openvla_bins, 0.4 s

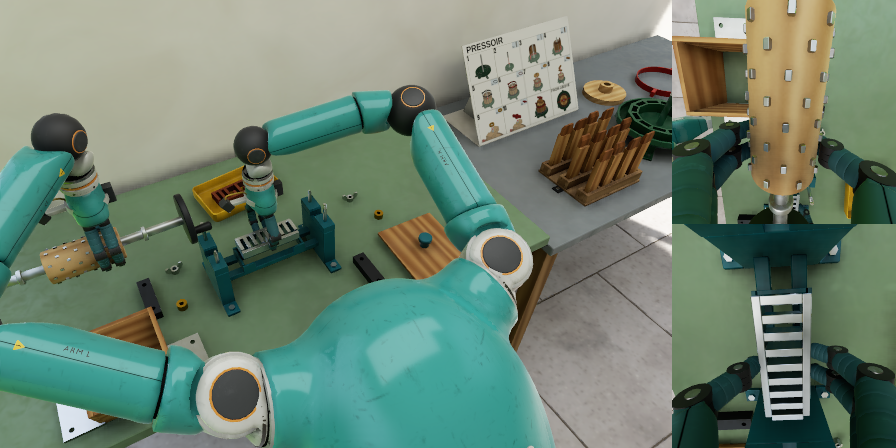R -148 24 1144, 1 72 70, -48 -61 63, 44, tips 0 -30 145, 12 31 147, -12 31 147. L -397 44 933, 1 71 70, -47 -61 63, 46, tips 0 32 145, 12 -31 146, -12 -31 146. Base. Camera 921, -1 -71 -70

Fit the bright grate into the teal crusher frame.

128 130 130 128 127 127 59 128 128 128 128 128 128 128 128 128 128 128 128 128 128 128 64 128 128 128 128 128 128 128 128 128 128 128 128
